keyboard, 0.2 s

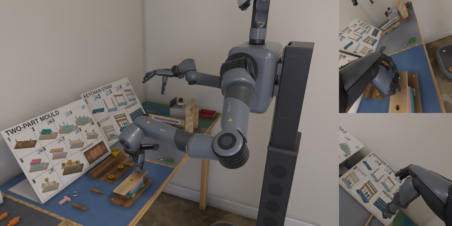R -83 409 1460, -49 86 11, -84 -50 19, 96, tips 17 -13 122, 29 106 123, 6 107 125, -18 107 121. L -119 619 966, 0 100 0, 3 0 -100, 3, tips 17 -31 107, 25 -58 109, 6 -44 65, -13 -41 58. Camera 682, 0 36 93, 100 -1 0

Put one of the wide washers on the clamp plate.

L> f5 x3
